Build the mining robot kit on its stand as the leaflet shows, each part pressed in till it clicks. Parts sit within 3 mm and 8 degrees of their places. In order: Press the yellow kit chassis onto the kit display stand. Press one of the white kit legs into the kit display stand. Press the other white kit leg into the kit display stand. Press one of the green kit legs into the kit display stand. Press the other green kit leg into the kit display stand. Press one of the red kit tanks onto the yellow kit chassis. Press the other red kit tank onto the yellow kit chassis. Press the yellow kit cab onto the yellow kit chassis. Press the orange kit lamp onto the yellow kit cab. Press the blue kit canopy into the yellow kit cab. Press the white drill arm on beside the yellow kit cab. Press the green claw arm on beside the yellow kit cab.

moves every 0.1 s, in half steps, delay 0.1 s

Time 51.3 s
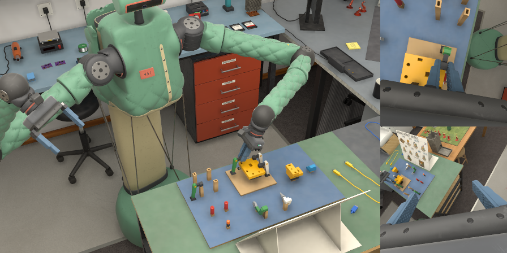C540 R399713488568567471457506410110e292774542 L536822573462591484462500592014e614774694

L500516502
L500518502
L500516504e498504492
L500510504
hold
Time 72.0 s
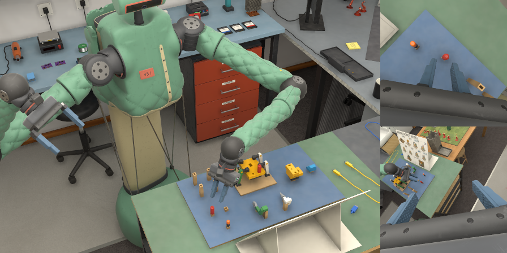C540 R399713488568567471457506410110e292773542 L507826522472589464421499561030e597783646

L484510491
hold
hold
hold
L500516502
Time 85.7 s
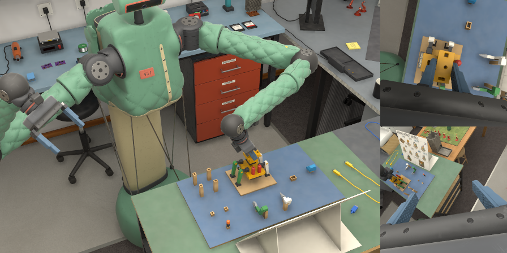C540 R399713488568567471457506410110e292773542 L547812568541589517538500408029e607754655

hold
hold
L498500504e498492492
L498504504498500498500e496486488
L500508504e496482488
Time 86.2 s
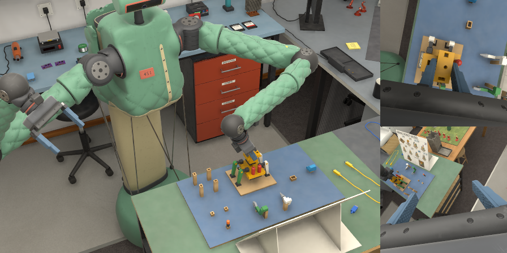C540 R399713488568567471457506410110e292774542 L547813568541590517538500408029e607754655

L500514504e496484488
L500516502e496488488
L500516502e496488488
Le496494490
hold
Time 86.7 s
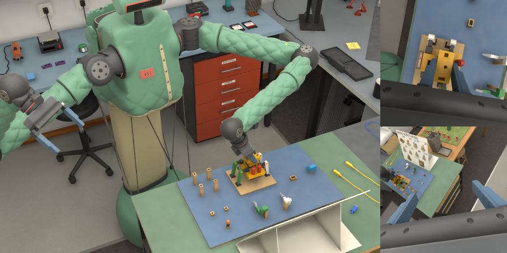C540 R399713488568567471457506410110e292774542 L547817568542589517538500408029e606748653

hold
hold
L500504502e498496492
L500510502e493488486
L500516502e493484484
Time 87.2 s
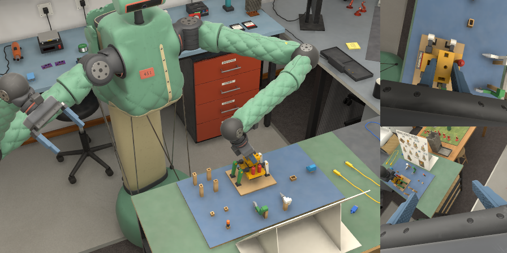C540 R399713489568567471457506410110e292774542 L547817568542589517538500408029e606747653

L500520504e494490488
L500522504e496502492
hold
L500512504
L500504504
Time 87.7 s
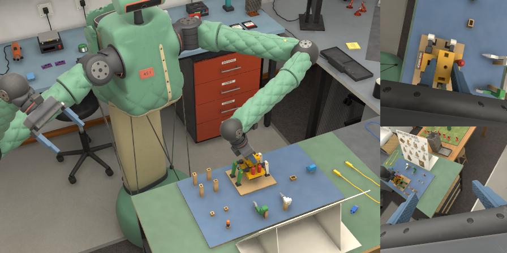C540 R399713489568567471457506410110e292773542 L547817568542589517538500408029e606742652

L500500504
L500496504
hold
L498494502
hold
hold
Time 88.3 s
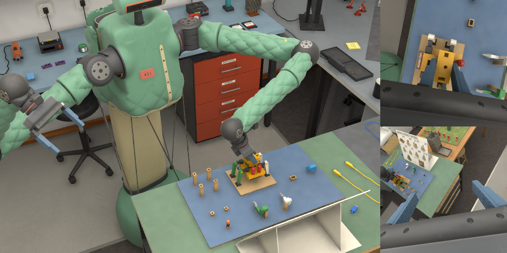C540 R399713488568567471457506410110e292773542 L547817568542589517538499408029e606743652

hold
L500494504500500500514
hold
hold
hold
L500492502
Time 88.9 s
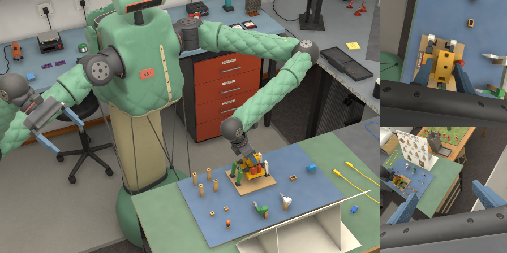C540 R399713489568567471457506410110e292773542 L547817568542589517538500408043e606742652

L500474502e498480494
L498460494500506500500e491446486
L489458474500516500500e481438469
L480472455500528500497e472464453
L474486441500536500500
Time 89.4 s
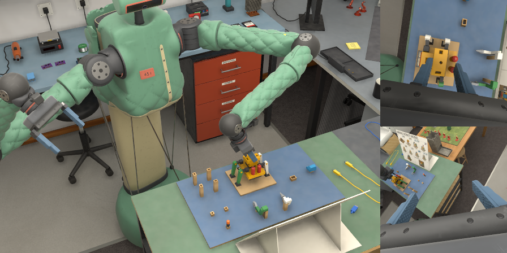C540 R399713489568567471457506410110e292774542 L546810564543589514531500405043e604733650

L474502435498540500500
L474508435498540498497
L474510435498540498493
L472512433498540498500
L470516435498540498497e468508449
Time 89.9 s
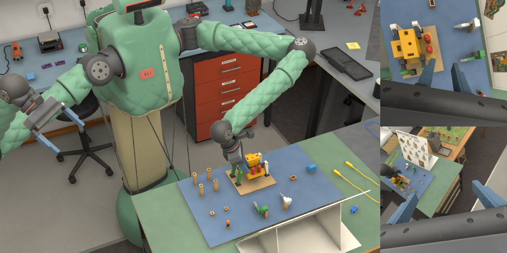C540 R399713488568567471457506410110e292773542 L539811547546589498496500400033e598731639

L470518433498540500500e468504453
L470518433498542500500e470508457
L470520433498542498500
L470520435498540498500
L470524433498540500500
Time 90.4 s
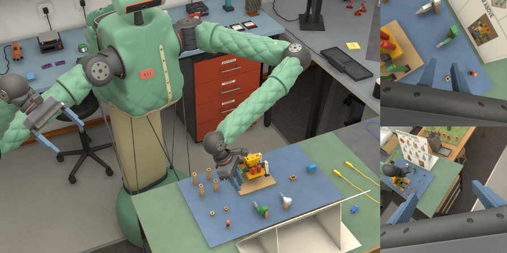C540 R399713488568567471457506410110e292773542 L531817528543588481460500408030e591732629

L472524435498540500497
L470528435500542500500
L470532437498540498500e471522463
L468536439498538498500e466526459
L474536447498532500500e469528463
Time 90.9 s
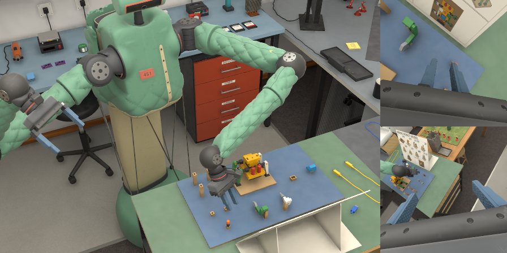C540 R399713488568567471457506410110e292773542 L523825511535588467430500428027e585737620

L483534465498522500500e477534473
L493524484498512500500e487526486
L496510496
hold
hold
